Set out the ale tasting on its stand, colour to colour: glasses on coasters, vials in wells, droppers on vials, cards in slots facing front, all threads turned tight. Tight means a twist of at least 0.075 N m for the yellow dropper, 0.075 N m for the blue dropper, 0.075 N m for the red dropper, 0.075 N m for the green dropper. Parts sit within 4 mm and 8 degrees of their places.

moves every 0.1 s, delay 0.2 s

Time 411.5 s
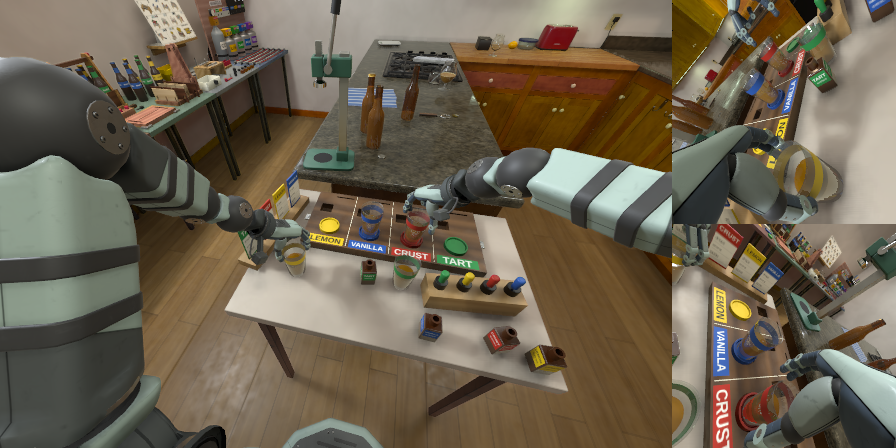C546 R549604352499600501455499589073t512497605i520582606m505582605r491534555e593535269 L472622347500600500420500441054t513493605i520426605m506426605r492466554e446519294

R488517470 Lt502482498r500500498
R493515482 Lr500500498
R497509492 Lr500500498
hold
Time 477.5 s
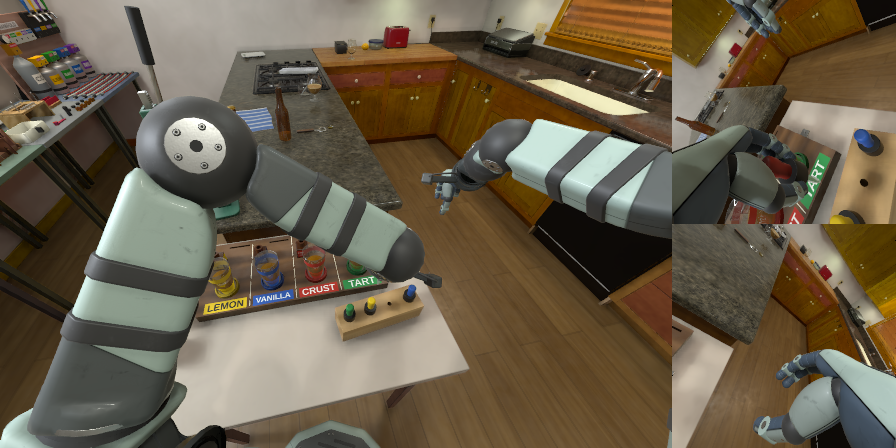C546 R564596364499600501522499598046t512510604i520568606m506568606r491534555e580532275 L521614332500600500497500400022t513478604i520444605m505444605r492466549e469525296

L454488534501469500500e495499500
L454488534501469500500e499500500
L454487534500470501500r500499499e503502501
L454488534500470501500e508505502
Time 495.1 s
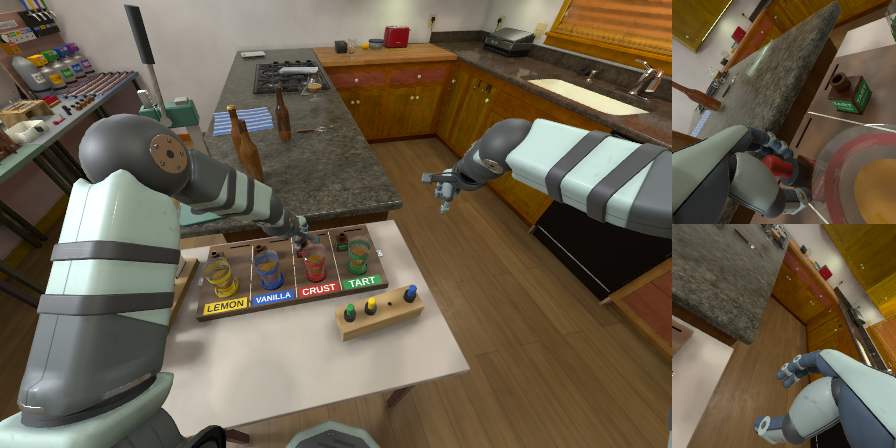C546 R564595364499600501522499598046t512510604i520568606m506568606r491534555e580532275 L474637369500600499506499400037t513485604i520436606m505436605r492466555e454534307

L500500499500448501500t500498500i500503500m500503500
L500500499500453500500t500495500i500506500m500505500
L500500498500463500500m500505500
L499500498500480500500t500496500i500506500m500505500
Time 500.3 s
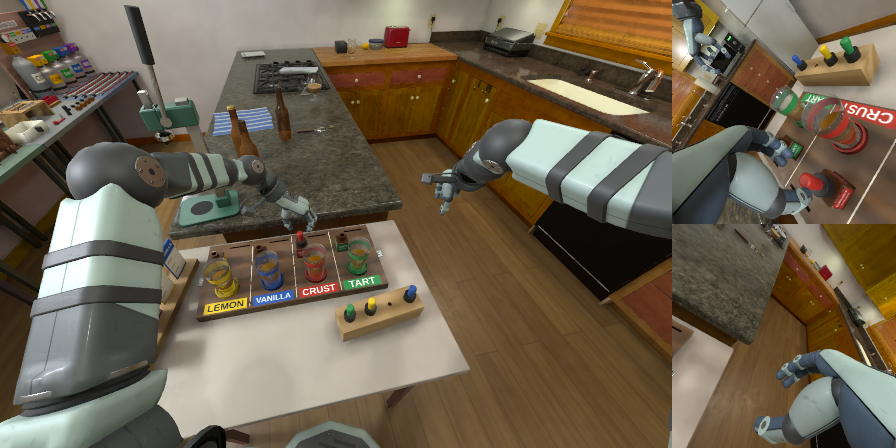C546 R564595364499600501522499598046t512510604i520568606m506568606r491534555e581532275 L474621368499600500400499502037t513485604i519436605m506436606r492466555e432542309

Le489507499
Le490509500
Le492509501
L500499498e493510502
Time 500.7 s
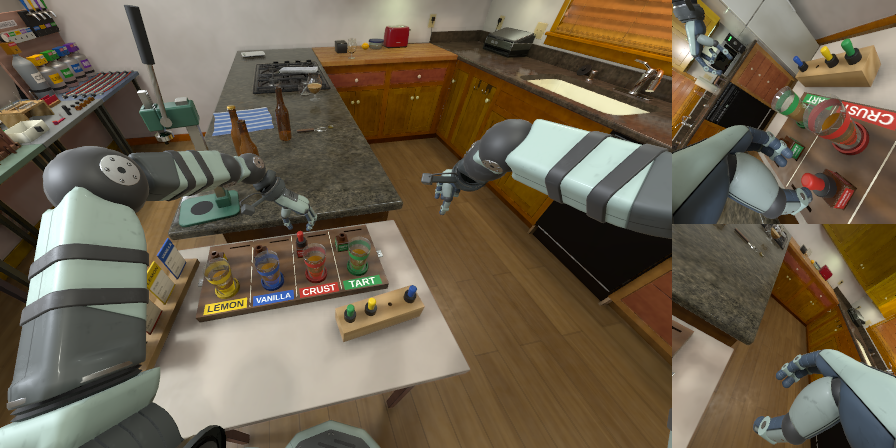C546 R564596364499600501522500598046t512510604i520568606m506568606r491534555e581532275 L474621368500600500400500502037t513485604i519436605m506436606r492466555e427544308

L508497494500497501500t499502500i501499500m500498499e494505500
L525492484500489501500e496493495
L541489475501483500500m500498500
L548492470501480500500t500501500
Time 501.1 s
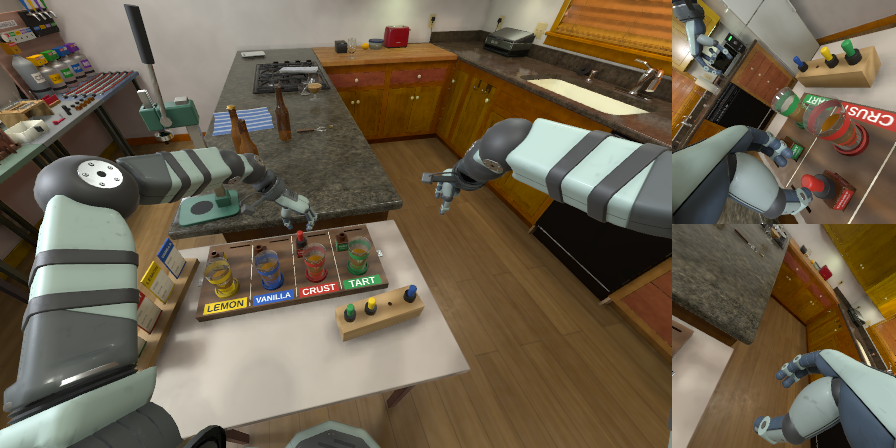C546 R564595364500600501522500598046t512510604i520568606m506568606r491534555e581532274 L477620367499600500400499498038t513486604i520435605m506436605r492466555e424544307

L549496470500479500500
L549500471500479500500
L549502472500479500500
L548502472500480500500
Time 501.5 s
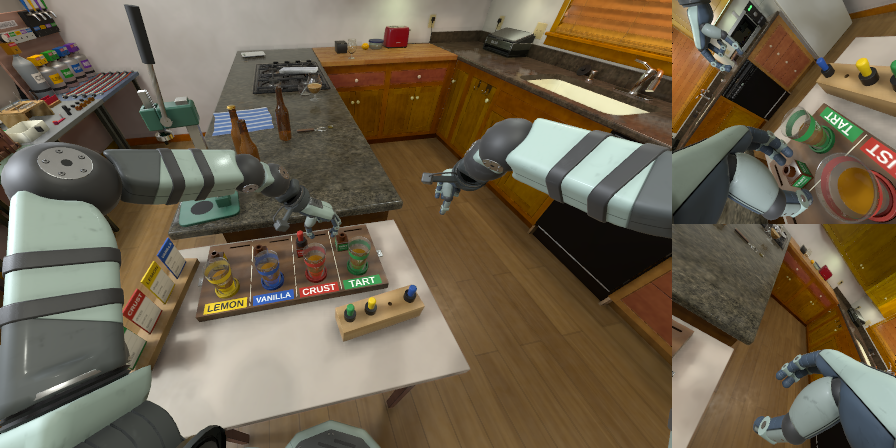C546 R564595364499600501522499598046t512510604i520568606m506568606r491534555e581532275 L496618355499600500405499470040t512487604i520435605m506434605r492466555e427538306

L548502471501480499500e538493505
L548502471501479499500e545494504
L548503470500479499500e554494501
L548503471500479500500e561495496
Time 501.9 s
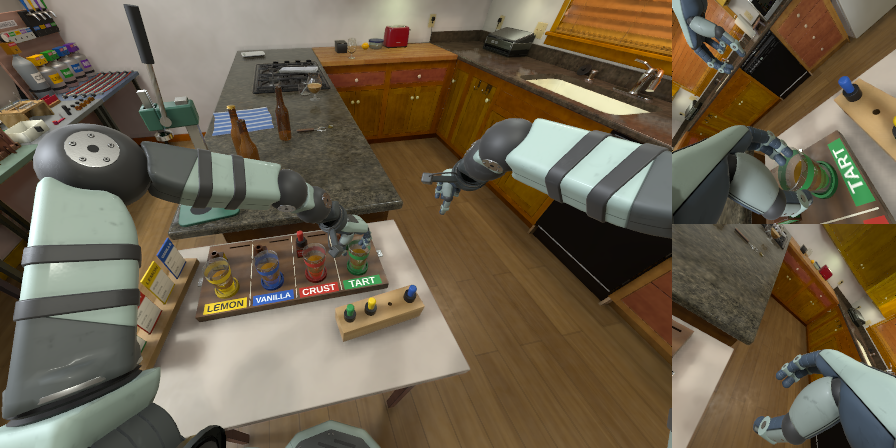C546 R564595364499600501522500598046t512510604i520568606m506568606r491534555e580532275 L516619344500600500418500443040t512487604i520435605m506434605r492466555e442535307

L548503471500479500500
L547504472500480500500
L540506475500483499500e555510489
L527509482500488499500e539514494
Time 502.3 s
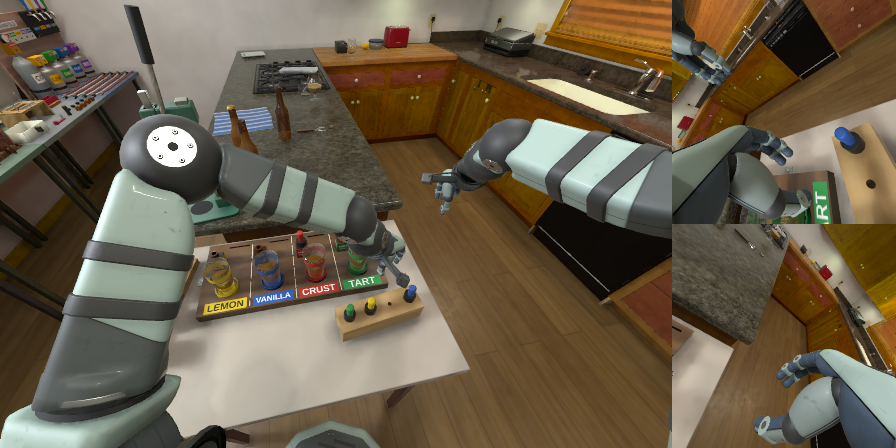C546 R564595364499600501522500598046t512510604i520568606m506568606r491534555e580532275 L536621332499600500438499421040t512487604i520435605m506434605r492466555e468533303

L514509490500493499500e523512497
L504505497500497500500
L499501499500499500500
hold
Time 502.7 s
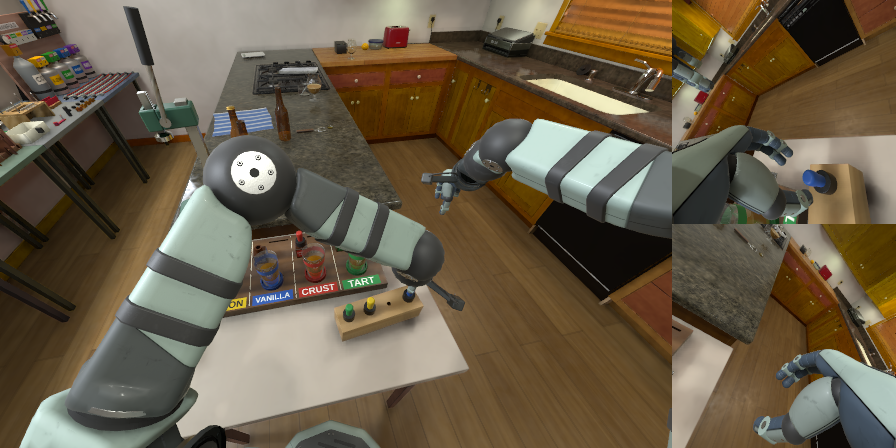C546 R564596364499600501522499598046t512510604i520568606m506568606r491534555e580532275 L546624326500600500451500413040t513487604i520435605m506434605r492466555e479537301

hold
hold
hold
L497499500
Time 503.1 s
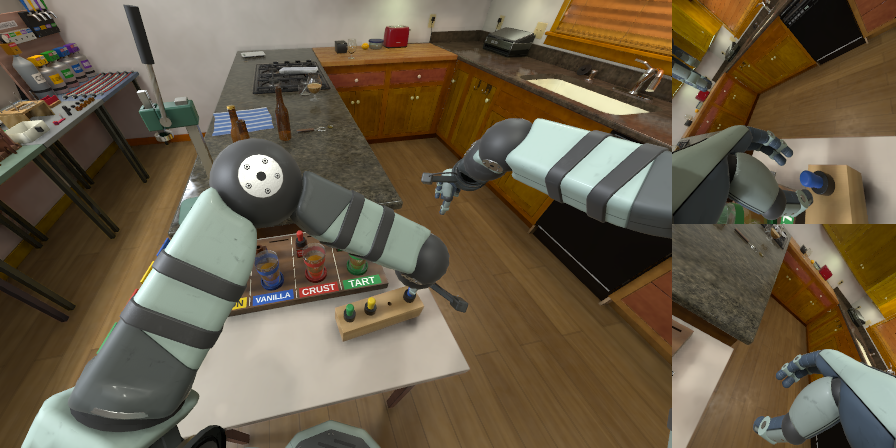C546 R564595364499600501522499598046t512510604i520568606m506568606r491534555e580532275 L546624326500600500452500412040t513487604i520435605m506434605r492466555e479537301

hold
hold
hold
L499508499
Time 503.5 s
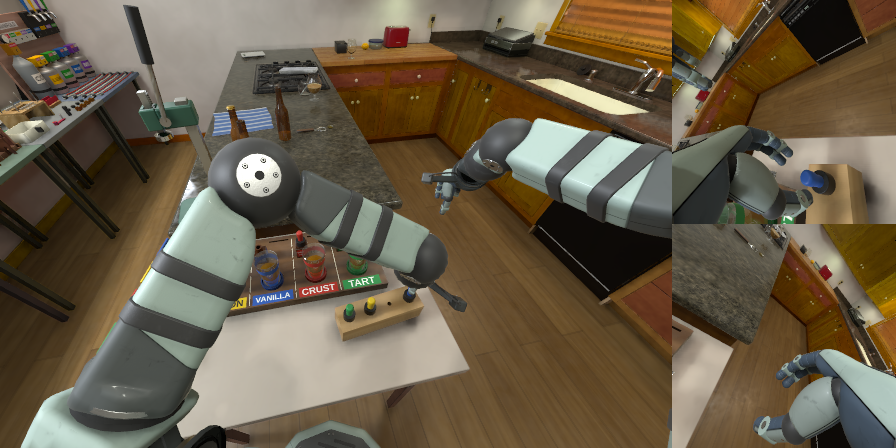C546 R564595364499600501522499598046t512510604i520568606m506568606r491534555e580532275 L546624326499600500452500413040t513487604i520435605m506434605r492466555e479537301

L499518500
L500529500
L500533499t500498500i500502500m500502500
L499528499t500495500i500505500m500505500
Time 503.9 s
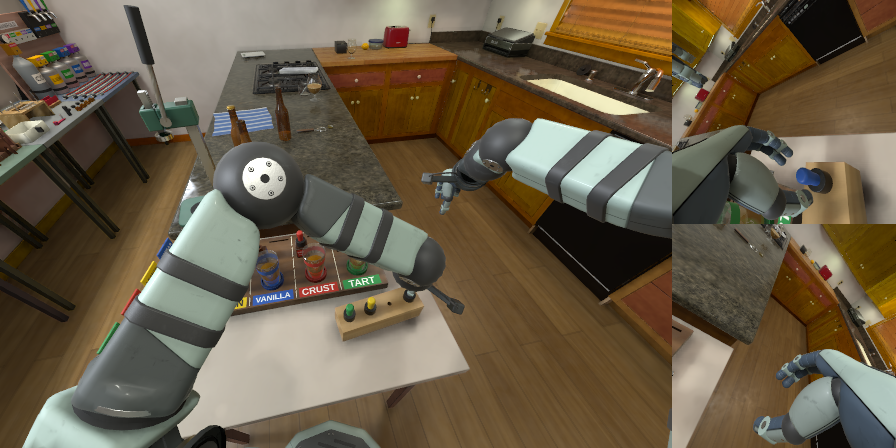C546 R564595364499600501522499598046t512510604i520568606m506568606r491534555e580532275 L546629326499600500452500412040t513487604i520435605m506434605r492466555e481541302

L499519499t500491500i500508500m500509500
L499509499i500508500
Lt500495499i499501500m500502499
Lt500501500i499500500m500501500
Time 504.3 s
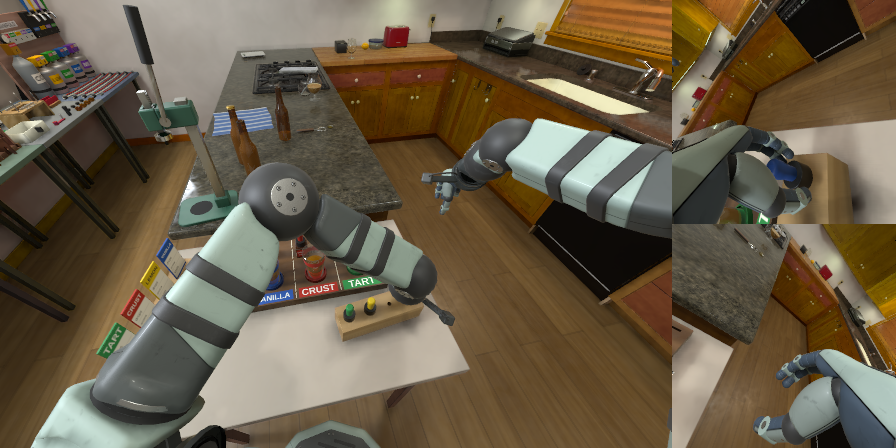C546 R564595364499600501522499598046t512510604i520568606m506568606r491534555e580532275 L546640326499600500451500413029t513482604i520440605m506440605r492466555e483546304

Lt500499500i499501500m500502500
Lt501493499i500505500m499506499r500500499
Lt501486496i500508498m499508497r500500497
L499497499
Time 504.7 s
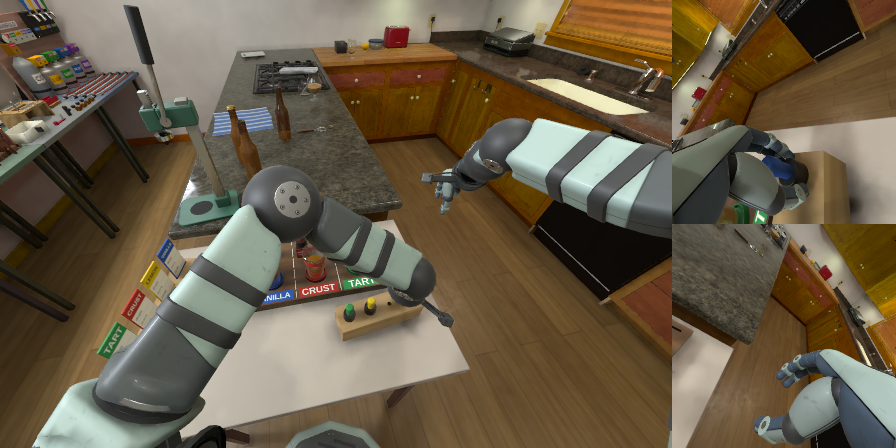C546 R564595364499600501522499598046t512510604i520568606m506568606r491534555e580532275 L546640326499600500451500413026t513480604i520441605m506442605r492466555e483546304

L499489499t501486496i499507498m500508497
L499478499r500500498
L498463499t501486497m500507498r500500498
L497451499500499500500r500500498e484474493
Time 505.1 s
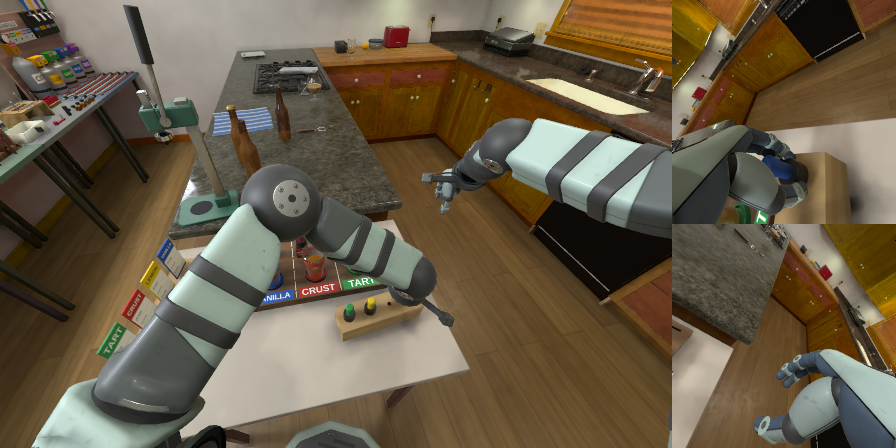C546 R564595364499600501522499598046t512510604i520568606m506568606r491534555e580532275 L546637326500600500452500413022t513478604i520444605m505444605r492466552e482543303

L490447502500495500500
L479450506500489500500i499507498r500500498
L466460511500481500500
L456471514500475500500
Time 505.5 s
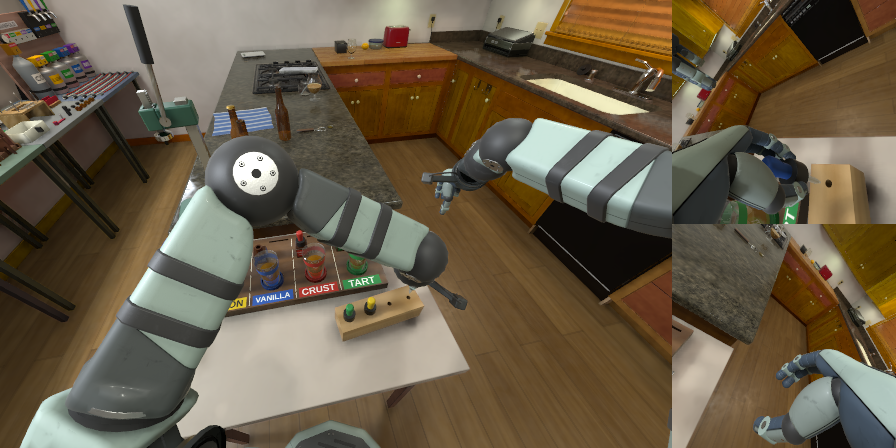C546 R564595364499600501522499598046t512510604i520568606m506568606r491534555e580532275 L544618327500600500456500410022t513478604i520444605m505444605r492466550e475531299

L450482516500471500500r500499498
L447490518500469500500t501484495i499508498m500508497e486490497
L446496518500469501500e491490495
L445498518500469501500r499499499e494489492
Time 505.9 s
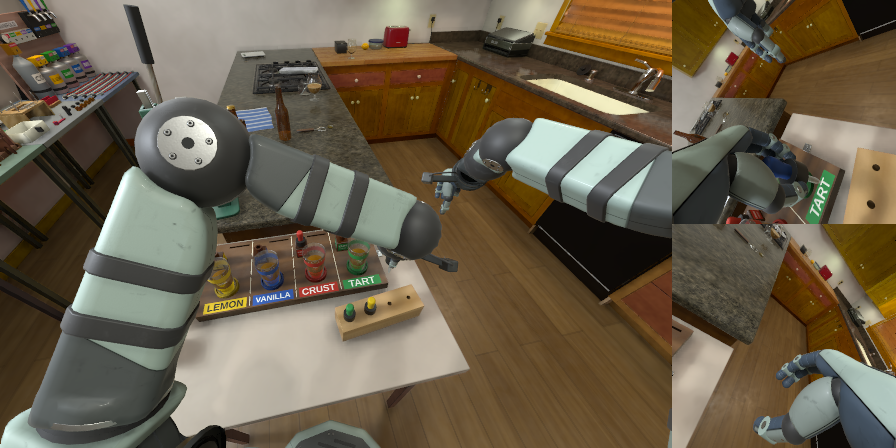C546 R564595364499600501522499598046t512510604i520568606m506568606r491534555e580532275 L526607334500600500491500400022t513478604i520444605m505444605r492466548e467525297

L446499518500469501500e497490491
L446499518500468500500e497494495
L446499518501468500500e497498498
L446500518501469501500e497501501
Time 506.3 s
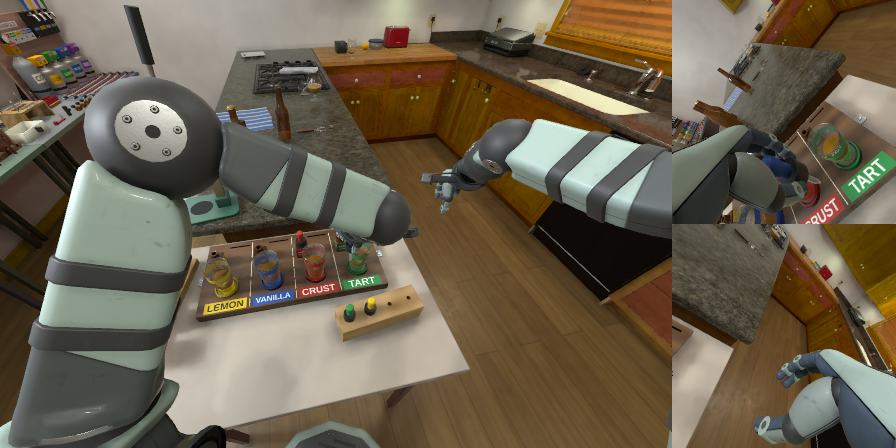C546 R564596364499600501522499598046t512510604i520568606m506568606r491534555e580532275 L506607340500600500531500405021t513478604i520444605m505444605r491464547e465521294

L446500518500469501500e499502503
L446499518500469501500e499504505
L446500518500469500500e498509510
L446502517500469500500e500512512
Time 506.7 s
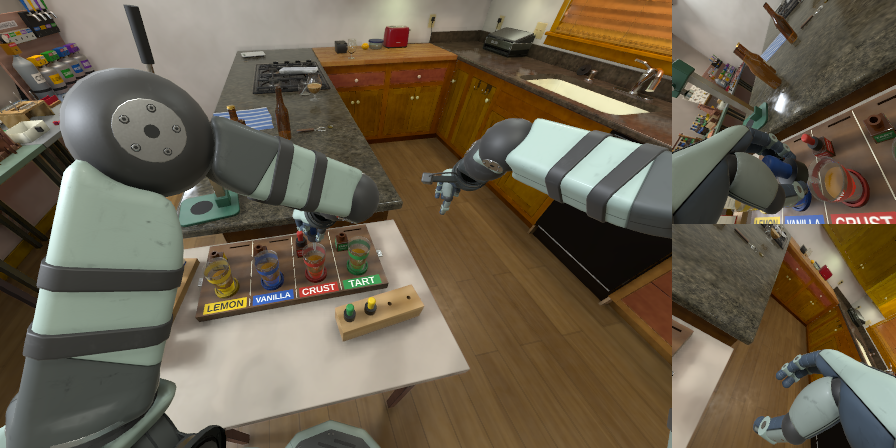C546 R564595364499600501522499598046t512510604i520568606m506568606r491534555e580532275 L481607350500600500574500433021t513478604i520444605m505444605r491464547e463521294

L446504518500469501500e501516516
L447508518500469501500e503521519
L451517516500471501500e502528522
L458524513501476501500e500533524
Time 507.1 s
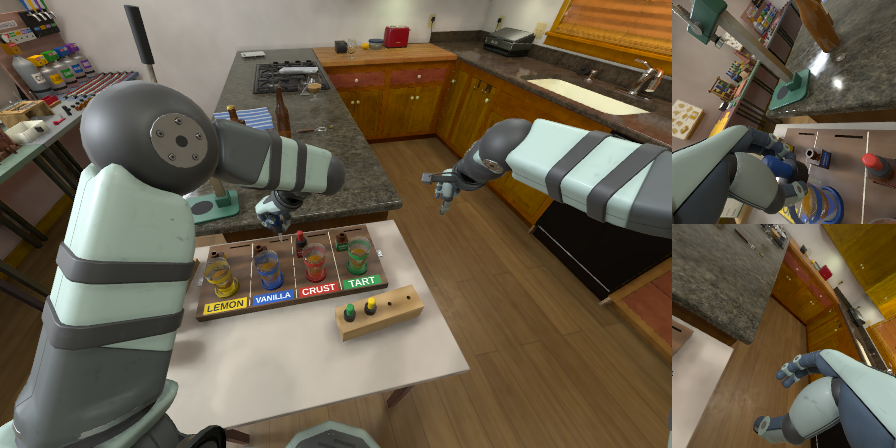C546 R564596364499600501522499598046t512510604i520568606m506568606r491534555e580532275 L459608358499600500596501472021t513478604i520444605m505444605r491464547e462527300

L473526508501485500500e498529520
L487523503500493500500
L497515499t500485496r500499500
L500506498
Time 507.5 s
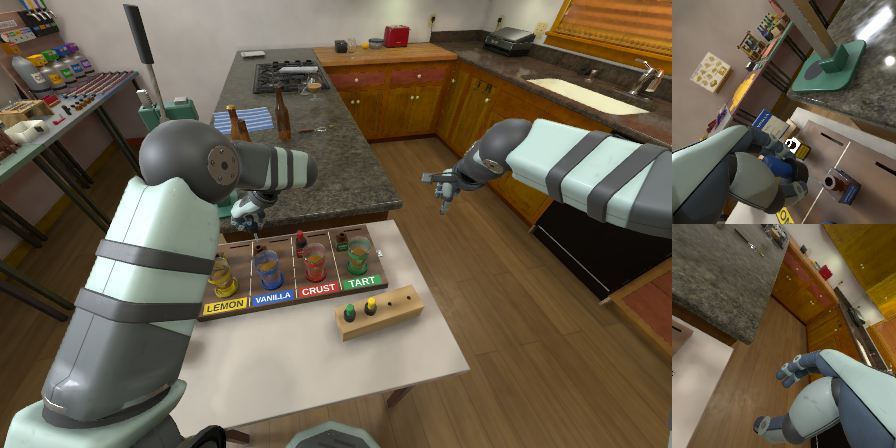C546 R564595364499600501522500598046t512510604i520568606m506568606r491534555e581532274 L444617363500600500600500501021t513478604i520444605m505444605r491464547e461536307

L501501498
hold
hold
hold
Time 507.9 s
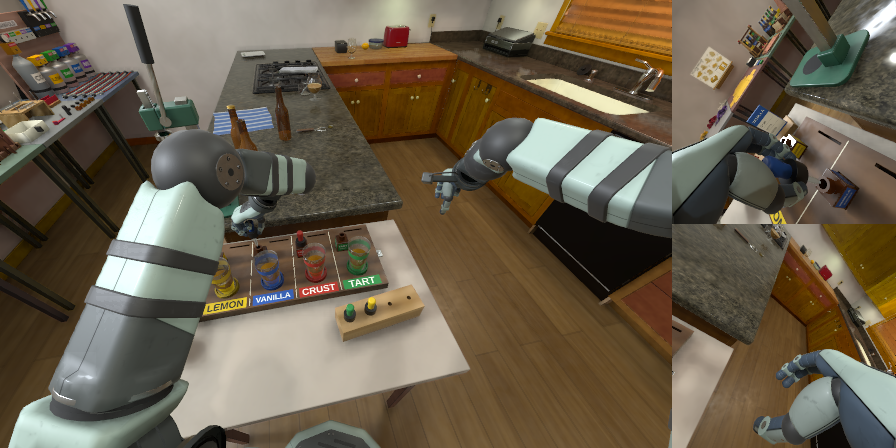C546 R564595364499600501522499598046t512510604i520568606m506568606r491534555e580532275 L444620363499600499600501502022t512478604i520444605m505444605r491463547e461538308

hold
hold
L501499498
hold
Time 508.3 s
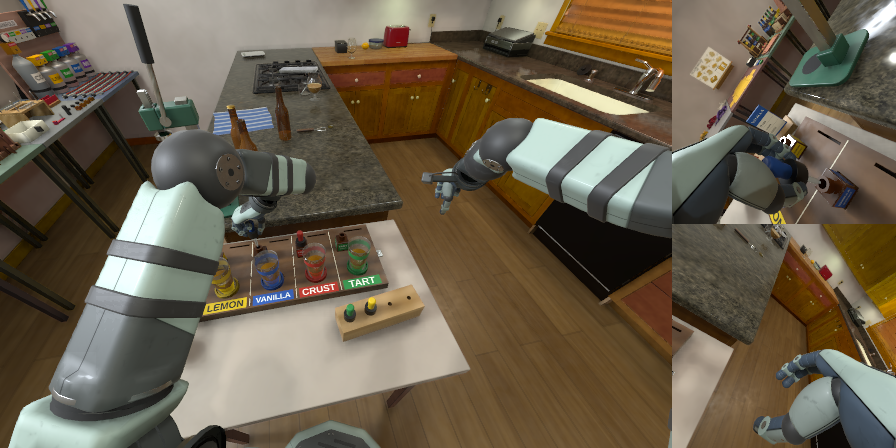C546 R564595364499600501522499598046t512510604i520568606m506568606r491534555e580532275 L444620363499600499600501502022t512478604i520444605m505444605r491463547e461538308

L500499498
hold
hold
L499501498501500500500
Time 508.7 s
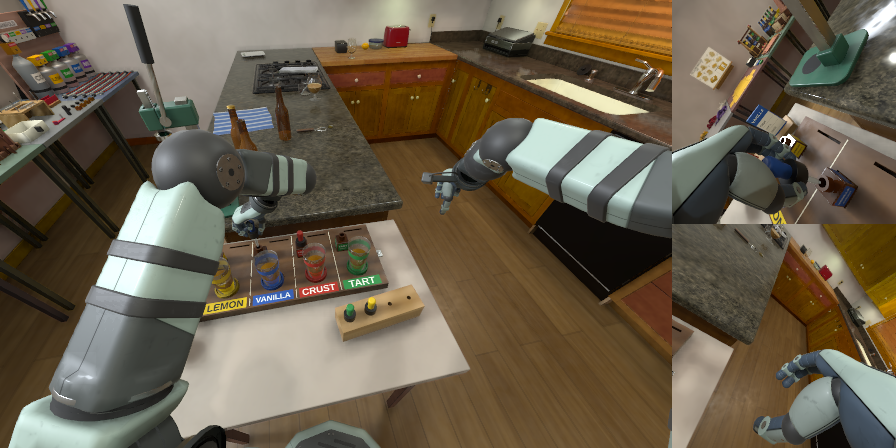C546 R564595364499600501522499598046t512510604i520568606m506568606r491534555e580532275 L444620363499600499600501502022t512478604i520444605m505444605r491463547e461538308

L499503498502500500500
L500509498
L500516499
L500522499
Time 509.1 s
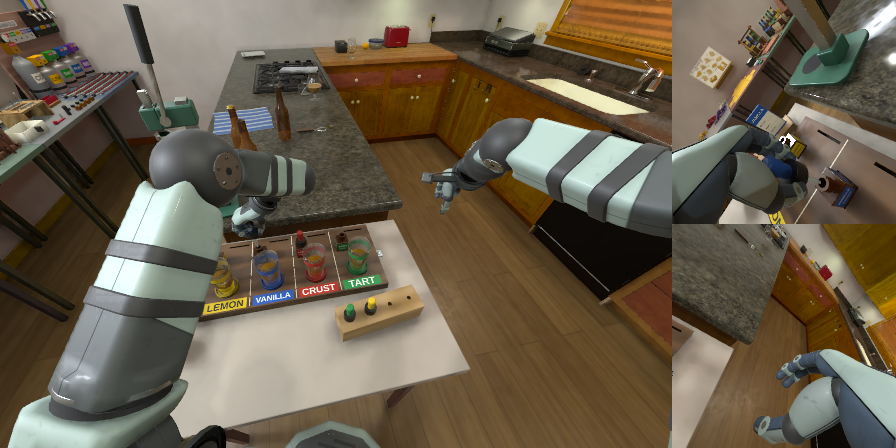C546 R564595364499600501522499598046t512510604i520568606m506568606r491534555e580532275 L444621363499600501600501502022t512478604i520444605m505444605r491463547e461537308

L500523499
L500519498
L500513499
L499508499t502484496i498508498
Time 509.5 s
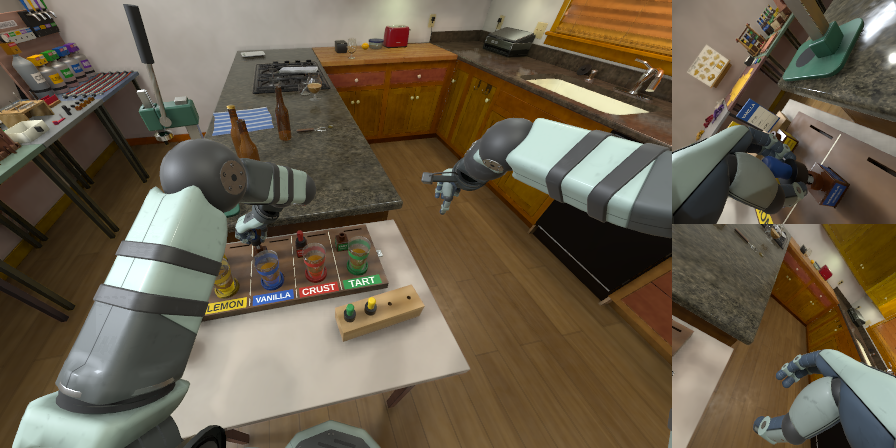C546 R564595364499600501522499598046t512510604i520568606m506568606r491534555e580532275 L444629363499600501600501502022t512478604i520444605m505444605r491463547e461542310

L499505498
hold
hold
L500499499
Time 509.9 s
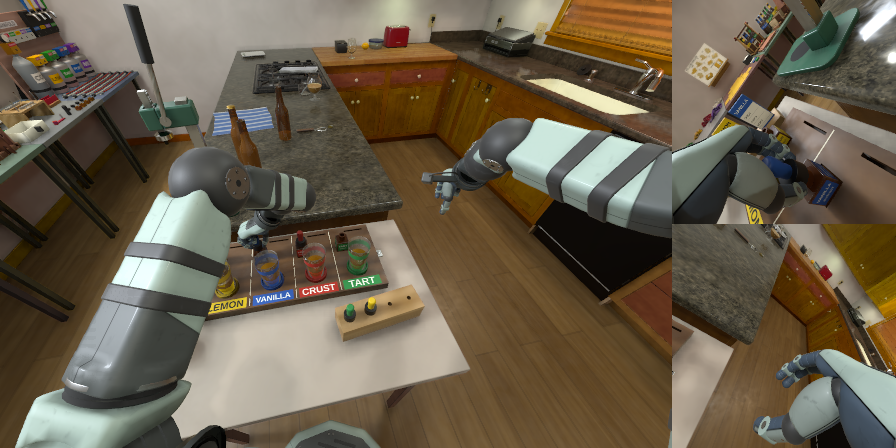C546 R564595364499600501522499598046t512510604i520568606m506568606r491534555e580532275 L444633363499600501600501502022t512478604i519444605m505444605r491463547e460545312

hold
L500500499
L500503499
L500505499500502500500
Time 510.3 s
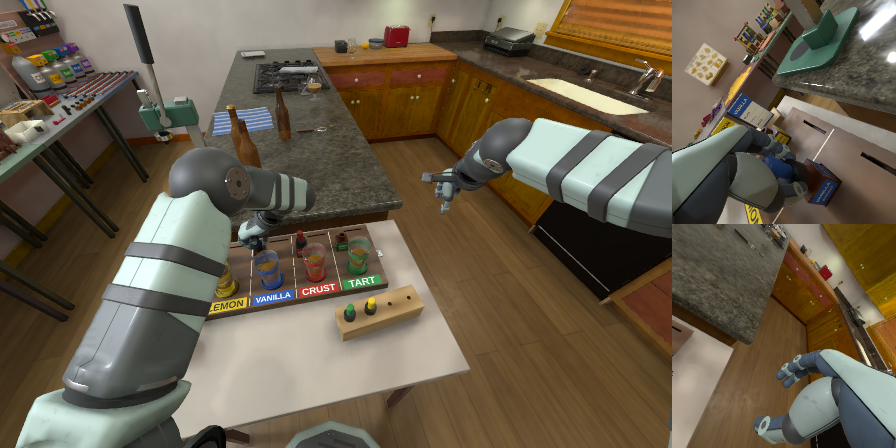C546 R564595364499600501522499598046t512510604i520568606m506568606r491534555e580532275 L444634363499600501600501502022t512478604i519444605m505444605r491463547e460545312

L499504499500516499500
L499502499499533499500
L499500498499546499500
L499500498500553499500
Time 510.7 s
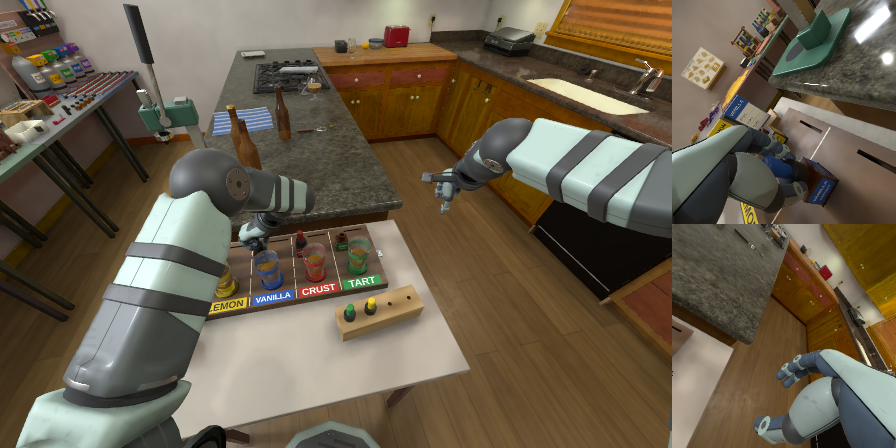C546 R564595364499600501522500598046t512510604i520568606m506568606r491534555e580532274 L443635363500600501599500487022t513478604i519444605m505444605r491463547e457541310

L500500499500556499500
L500501499500556500500t500484495m501507498
L500501499500555500500
L500500498500554500500
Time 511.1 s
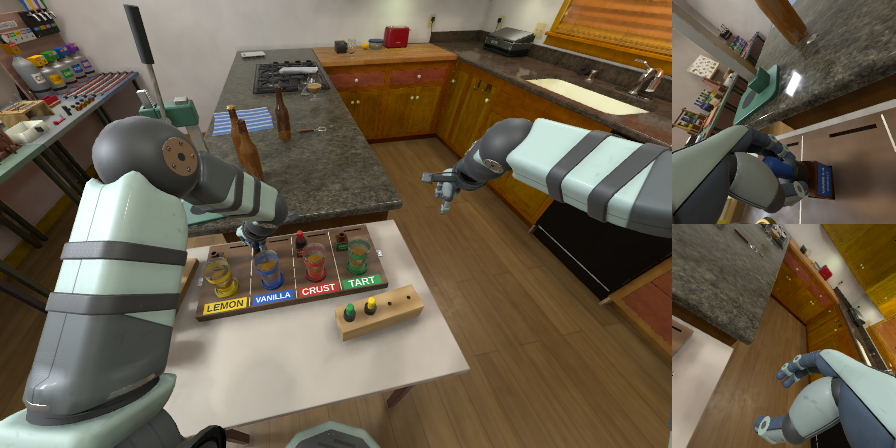C546 R564595364499600501522499598046t512510604i520568606m506568606r491534555e580532275 L443635363500600500570500429022t513478604i519444605m505444605r491463547e448533306

L499500498500553500500
L499501499500553499500
L500501499500555499500
L500500499500556500500
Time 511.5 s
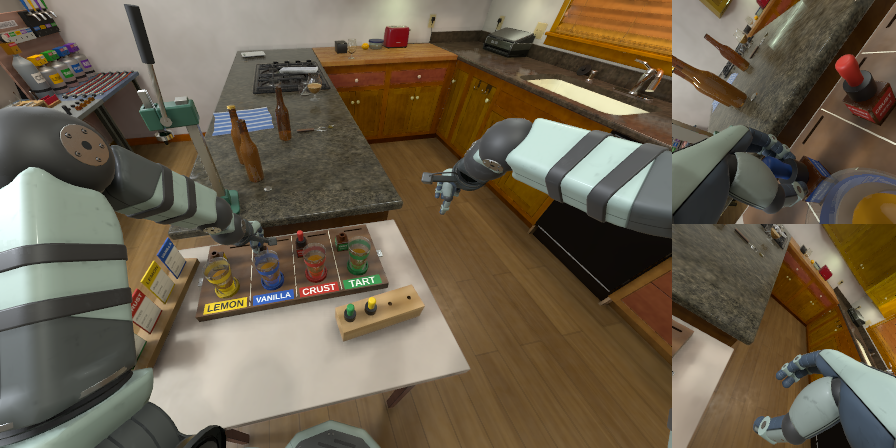C546 R564595364499600501522499598046t512510604i520568606m506568606r491534555e581532275 L444636363500600500500500400022t513478604i519444605m506444605r491463547e429529300

L499500499500557500500
L499500499500557500500
L500500499500557500500
L500500499500556500500
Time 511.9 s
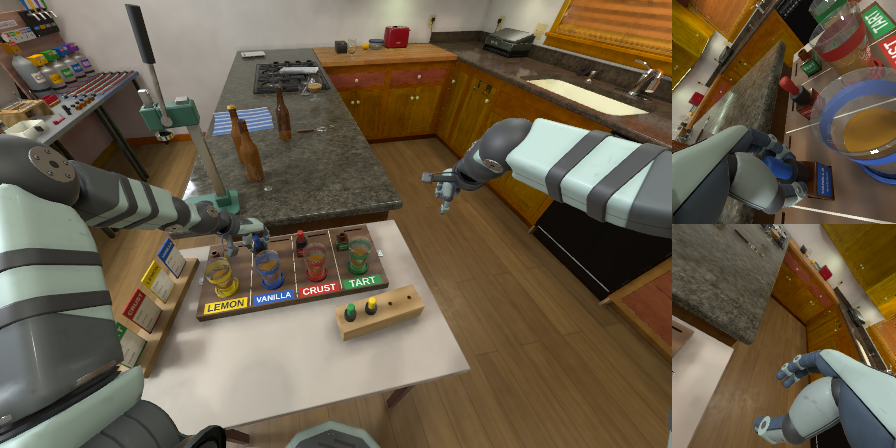C546 R564595364500600501522499598046t512510604i520568606m506568606r491534555e581532275 L444636363500600500421500438022t512478604i519444605m506444605r491463547e418539302

L500500498500556500500
L500500498500556500500
L500500499500556501500e513553520
L500501499501556501500t501487496i499508498m499506498
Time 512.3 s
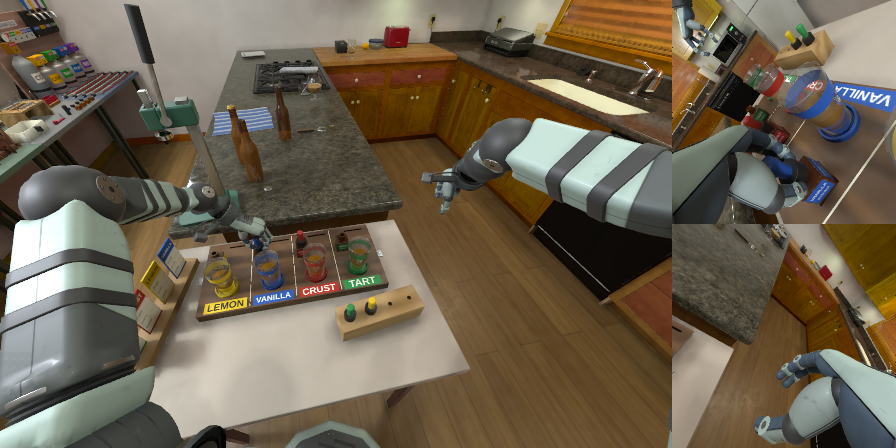C546 R564595364500600501522499598046t512510604i520568606m506568606r491534555e581532275 L444636363500600500400500505022t512478604i519444605m506444605r491463547e419551308

L500501498500555500500t500494499i500503499m500503499
L500501497500555500500t500501500i500499500m501500500e535535513
L501501498499550501500m501500500e538516509
L502500498500543501500t500501500m500499500e532504507
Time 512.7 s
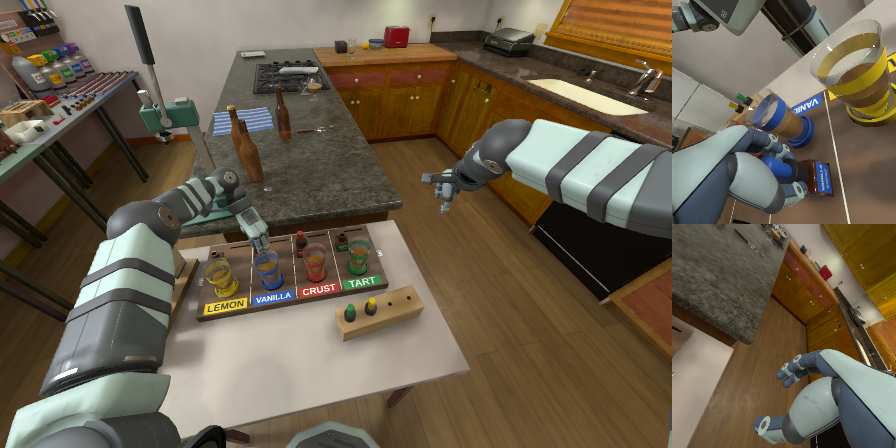C546 R564596364500600501522499598046t512510604i520568606m506568606r491534555e581532275 L443636363499600501435499576022t512478604i520443605m506443605r491463547e427571315

L502500498500531501500t500501500i500499500
L501500498500519501500t500502500i500498500m500498500
L500499497500505500500t500506500i500494500m500493500r500501502
L500497497500494500500m500492500r500501504
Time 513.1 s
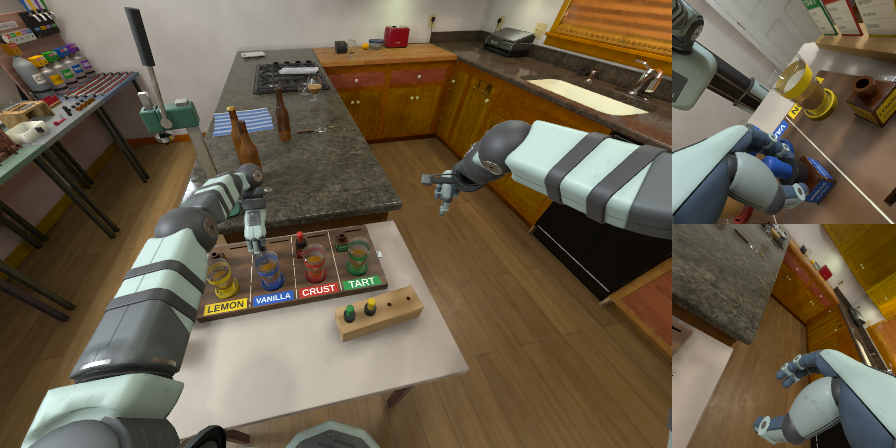C546 R564597364499600501522499598046t512510604i520568606m506568606r491534555e581532275 L443637363499600500495500600026t512480604i520442605m506442605r491463547e439576318

L500497497500480500500t500504500m499495500
L501498497501468500500m499499500r500501505
L501498497501457500500r501501504
L501498497500449500500r501501504
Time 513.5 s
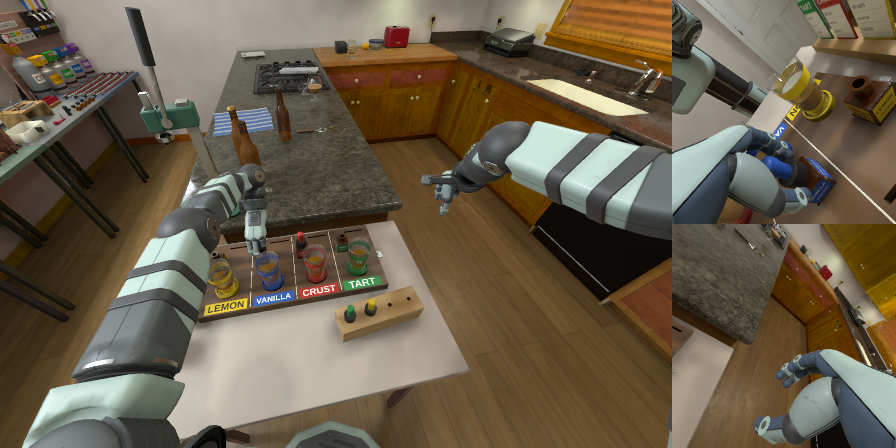C546 R564596364499600501522499598046t512510604i520568606m506568606r491534555e581532275 L443637363499600500486500599037t512485604i520436605m506435606r491464550e438574318

L500498498500445500500m500501500
L500498498500444500500r500501502
L501498498500444500500
L502498498500444500500
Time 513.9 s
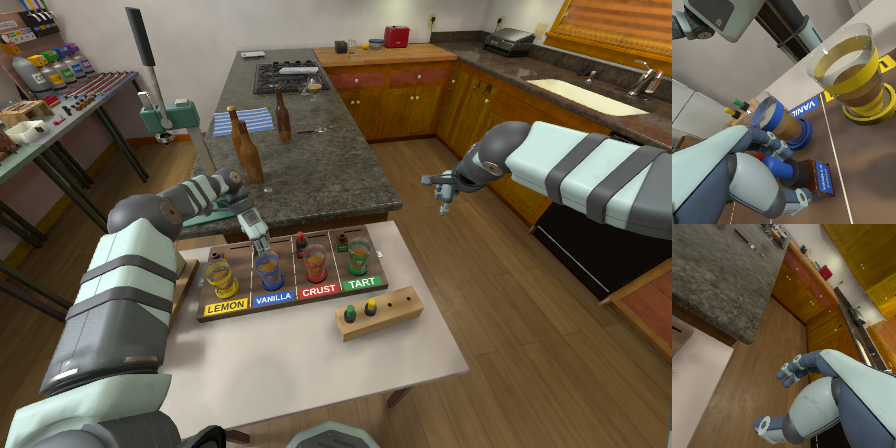C546 R564596364500600501522499598046t512510604i520568606m506568606r491534555e581532275 L443637363499600500419499559037t512486604i520436605m505436606r492466555e422560312

L502499498501444500500e473471474
L501499498501444500500
L500499498500444500500
L501498500500444500500
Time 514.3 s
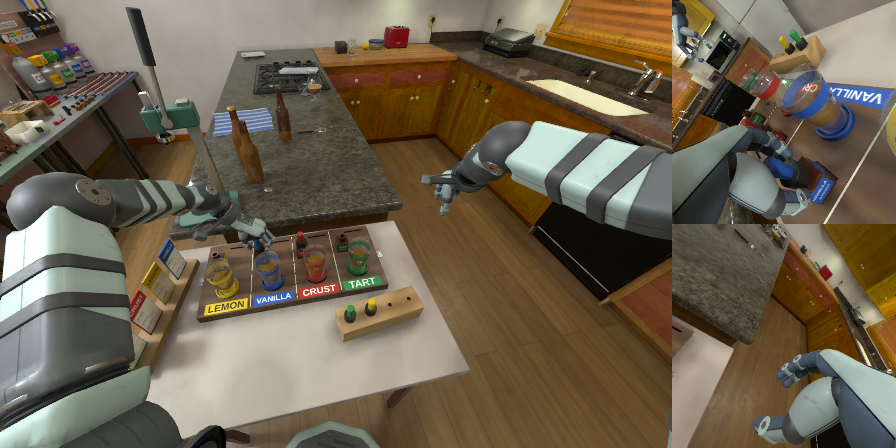C546 R564596364499600501522500598046t512510604i520568606m506568606r491534555e581532275 L443636363499600500402499481037t512486604i520436605m505436606r492466555e411546301

L501499500501444500500
L501499500501444501500
L501498500501445501500
L501498500501446500500
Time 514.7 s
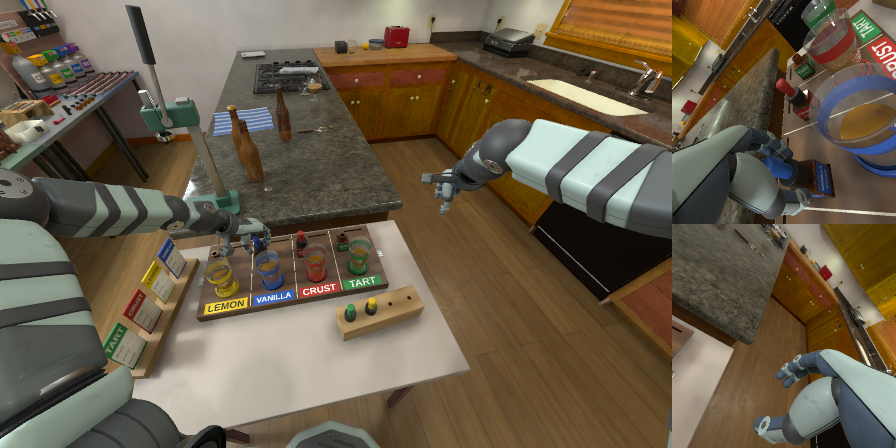C546 R565596364500600501522499598046t512510604i520568606m506568606r491534555e581532275 L443636363500600499447500415037t512486604i520436605m505436606r492466555e409539296

L501499499501446500500
L500499500501446500500
L501499500500445500500
L501499499500444500500
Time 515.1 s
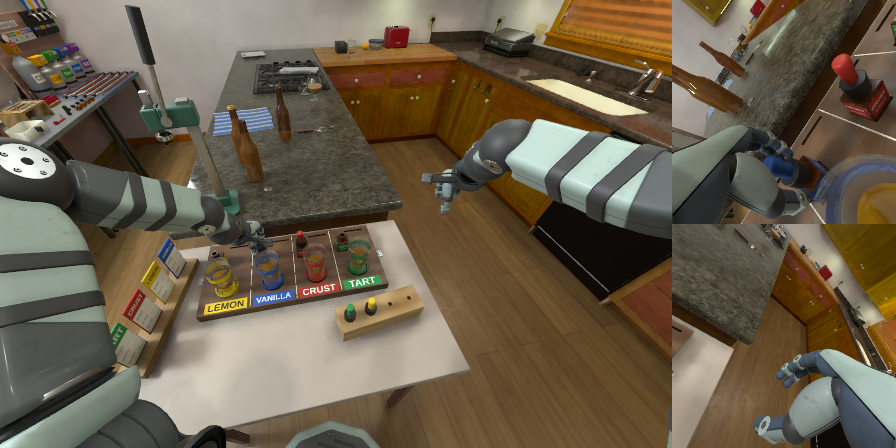C546 R564596364500600501522499598046t512510604i520568606m506568606r491534555e581532275 L443636363500600500522500402037t512486604i520436605m505436606r492466555e426534303

L500500499500443500500e549522521
L500500499500443500500m500501500
L500500498500447500500t500496500i500504500m500504500e543528515
L500500497500454501500t500493500i500507500m500506500e543525510
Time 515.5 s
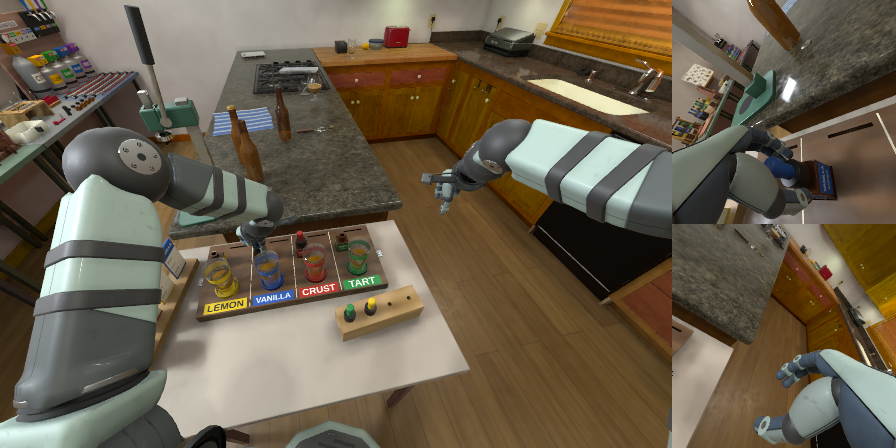C546 R564595364499600501522499598046t512510604i520568606m506568606r491534555e580532275 L443636363501600500585499448037t512486604i520436605m505436606r492466555e445541311

L501500498500469500500t500490500i500507500
L501499498500486500500t500496500m500506500
Lt500497500i500505500m500505500
L499499498500500500500t501497499i500502499m500503498
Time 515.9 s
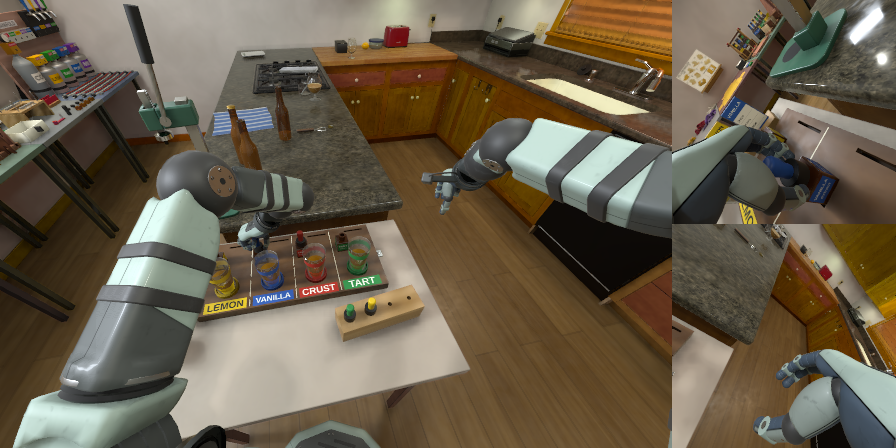C546 R564595364499600501522499598046t512510604i520568606m506568606r491534555e580532274 L444636363501600501600499501025t512479604i520442605m505441606r492466555e456548313

L499499499t501489498i499504499m500504498r500500498
Lt502482495i499506498m500506497
Lt502483495i499507498r500500497
Lt502483495i499509498m500509497
